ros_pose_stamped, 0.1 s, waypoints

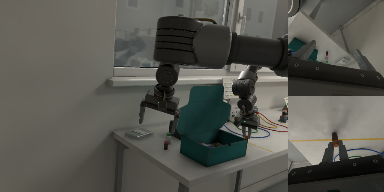R 424 -340 845, 1 -43 -90, 100 2 1, 15. L 571 257 978, 26 -19 -95, 91 39 17, 110. Base. Camera 57 988 1248, 61 -77 -18, -77 -63 7
right_pose: {position: {x: 0.4242, y: -0.3405, z: 0.8452}, orientation: {x: 0.684, y: 0.696, z: -0.152, w: 0.159}}
right_gripper: {position: 0.0153}
left_pose: {position: {x: 0.5713, y: 0.2570, z: 0.9785}, orientation: {x: 0.552, y: 0.817, z: -0.008, w: 0.163}}
left_gripper: {position: 0.1100}
base: {forward: 0.0000, left: 0.0000, turn_left: 0.000}

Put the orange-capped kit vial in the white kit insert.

right_pose: {position: {x: 0.4242, y: -0.3405, z: 0.8652}, orientation: {x: 0.683, y: 0.697, z: -0.153, w: 0.155}}
right_gripper: {position: 0.0106}
left_pose: {position: {x: 0.5715, y: 0.2571, z: 0.9781}, orientation: {x: 0.552, y: 0.817, z: -0.008, w: 0.163}}
